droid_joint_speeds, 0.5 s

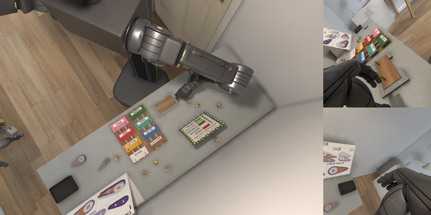R joints 125 25 -110 95 -94 69 -108, 566 -50 564, 0 0 -100, 100 0 0, 81, tips 13 -10 103, 18 89 104, 3 90 105, -11 90 102, -24 88 86. L joints -32 80 -72 105 -91 -46 139, 56 358 82, 1 -1 -100, -90 43 -1, 40, tips 12 -13 105, 20 -65 105, 5 -66 105, -9 -33 55, -18 -34 49. Torso joints 882. Base. Camera 326 348 1162, -13 -5 -99, -42 91 1

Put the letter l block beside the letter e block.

[0.00, 0.00, 0.00, 0.00, 0.00, 0.00, 0.00, 0.00, 0.000, 0.000, 0.000, 0.000, 0.000, 0.000, 0.000, 0.000, 0.000, 0.000, 0.000, 0.000, 0.000, 0.000, 0.000, 0.48, -0.15, 0.27, 0.27, 1.31, 0.41, -1.07, 0.50, 0.000, 0.000, 0.000, 0.000, 0.000, 0.000, 0.000, 0.000, 0.000, 0.000, 0.000, 0.000, 0.000, 0.000, 0.000, 0.000, 0.000, 0.000, 0.000]
